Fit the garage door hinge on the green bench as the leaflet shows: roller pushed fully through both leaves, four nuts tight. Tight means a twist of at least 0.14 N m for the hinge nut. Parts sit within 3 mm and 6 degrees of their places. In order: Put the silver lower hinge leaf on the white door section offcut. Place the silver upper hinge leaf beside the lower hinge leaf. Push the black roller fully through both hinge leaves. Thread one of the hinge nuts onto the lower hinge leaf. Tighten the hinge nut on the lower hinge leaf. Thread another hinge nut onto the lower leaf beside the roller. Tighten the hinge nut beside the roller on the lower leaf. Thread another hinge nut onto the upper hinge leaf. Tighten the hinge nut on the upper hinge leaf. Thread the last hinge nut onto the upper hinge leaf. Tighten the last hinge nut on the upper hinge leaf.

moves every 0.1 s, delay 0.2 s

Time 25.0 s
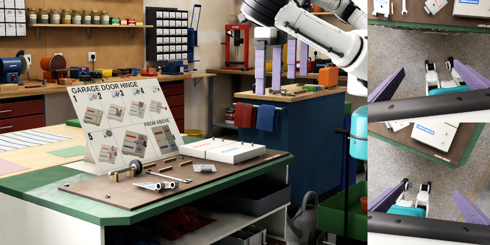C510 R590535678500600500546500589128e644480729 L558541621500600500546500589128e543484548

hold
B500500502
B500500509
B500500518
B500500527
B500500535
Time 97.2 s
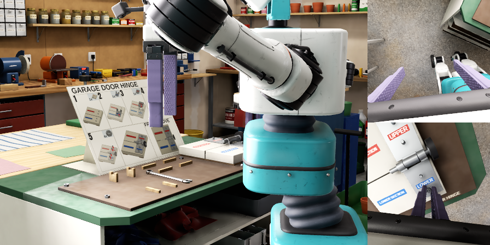C510 R559597707500600500600500505012e618532660 L490541500500600500516500599128e501493428

R500500499500558501500
R500500500500555501500
R500500500500549500500e498507500
R500500500500530500500
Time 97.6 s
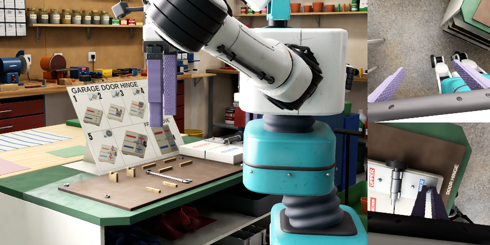C510 R559597707500600500575500434012e618534660 L490541500500600500516500599128e501493428

R500500500500511500500
hold
hold
R500500500500501500510
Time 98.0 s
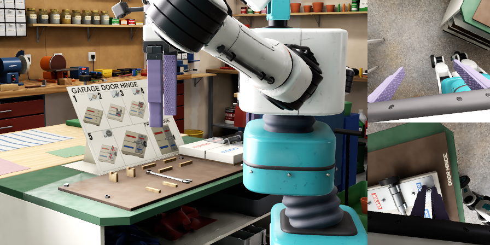C510 R559597707500600500547500412013e617536660 L490541500500600500516500599128e501493428

R500500500500500500507
hold
hold
R500498500
R500486500
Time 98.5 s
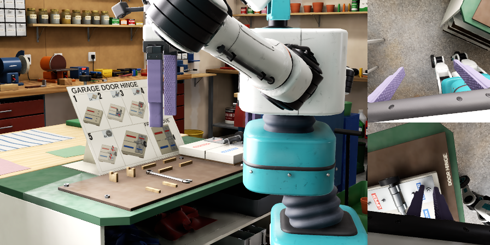C510 R559597707500600500547500412023e617536660 L490541500500600500516500599128e501493428

R499473500e500489503
R494468499500494500500e498477507
R488470497500485500500e494473510
R478482496500474500500e488481513
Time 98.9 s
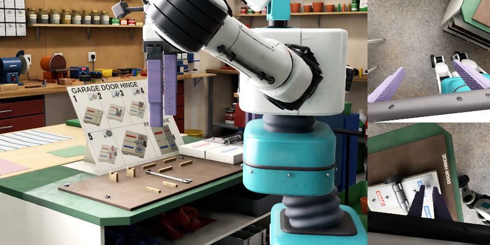C510 R559590707500600500547500412020e617534660 L490541500500600500516500599128e501493428

R469494495500465500500e482491516
R465499494500461500500e480496516
R464500494500460500500e478497516
R464500493500459500500e476497516
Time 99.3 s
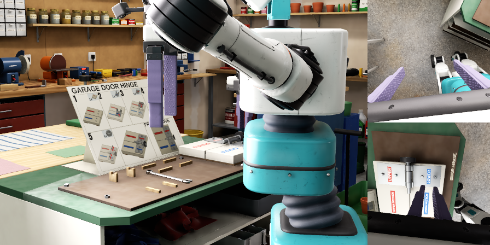C510 R550582705500600500576500435020e613525666 L490541500500600500516500599128e501494428

R465500494500459500500
R464500494500459500500
R464500494500459500500
R465500494500459500500
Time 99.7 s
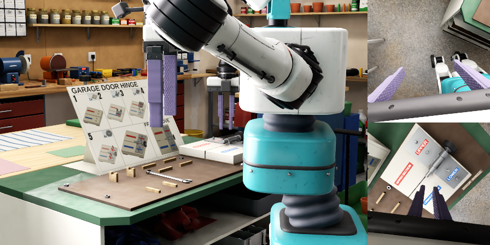C510 R532582702500600500600500500020e599523675 L490541500500600500516500599128e501493428

R465500494500460500500
R464500494500460501500
R464500494500459501500
R465500494500460500500
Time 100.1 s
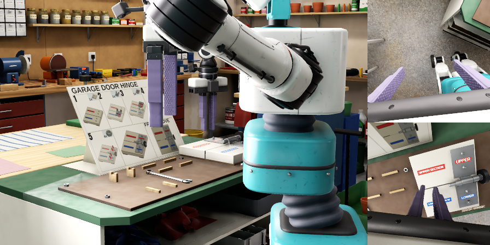C510 R516582699500600500581500559020e586520680 L490541500500600500516500599128e501493428

R467503494501462500500
R474514495501470500500
R483525497500480500500
R492529499500490501500
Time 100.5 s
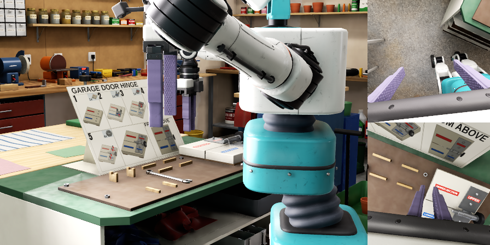C510 R502583697500600500539500592020e576519682 L490541500500600500516500599128e501493428

R497527500
R500517500
hold
R501500500500500500500
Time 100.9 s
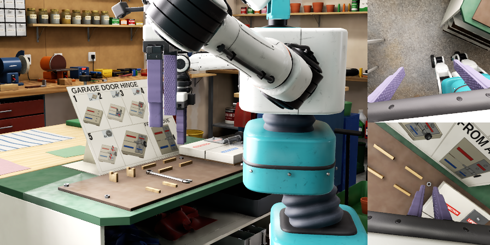C510 R498594696500600500521500598020e571520682 L490541500500600500516500599128e501493428

hold
R500501500
R500508500500499500500
R500516501
R500517501
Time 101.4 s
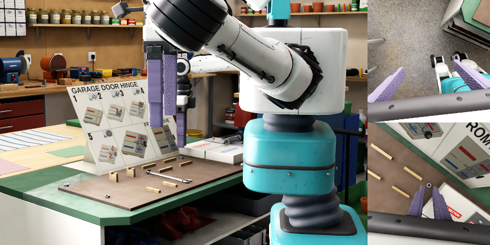C510 R498596696500600500521500598020e571520682 L490541500500600500516500599128e501493428

R500515500
R500513500
R500512500
R500507500
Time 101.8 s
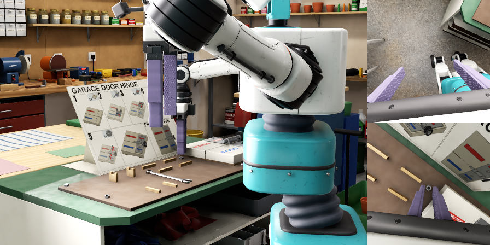C510 R498603696500600500520500598020e570521682 L490541500500600500516500599128e501493428

hold
R500500500
R500500500500500500480
hold
hold
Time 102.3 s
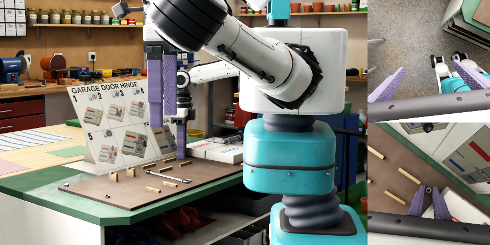C510 R498606696500600500520500598020e569521682 L490541500500600500516500599128e501493428

hold
hold
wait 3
R500485500
R500470500
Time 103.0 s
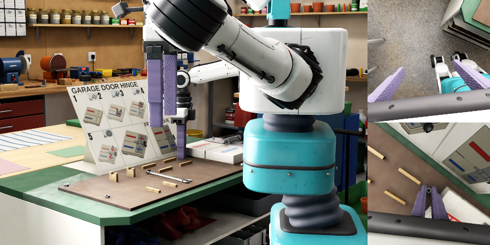C510 R498606696500600500520500598012e569521682 L490541500500600500516500599128e501493428

R500462500
R501459500500499500500
R506462502500492500500
R513470504500483499500
